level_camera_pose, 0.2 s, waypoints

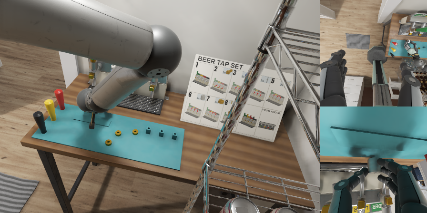R -185 627 684, -6 71 70, -100 0 -8, 29, tips 0 -21 145, 23 17 146, 0 25 147, -23 16 145. L -572 128 760, 0 100 0, 98 0 -17, 126, tips 0 76 145, 23 -74 147, 0 -74 147, -23 -74 147. Base. Camera 671, 8 66 75, 99 -12 0
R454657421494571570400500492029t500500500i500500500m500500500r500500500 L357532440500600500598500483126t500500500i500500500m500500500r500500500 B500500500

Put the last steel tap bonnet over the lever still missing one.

R453657416494571570400500492014t500501499i500502500m500493498r500502501
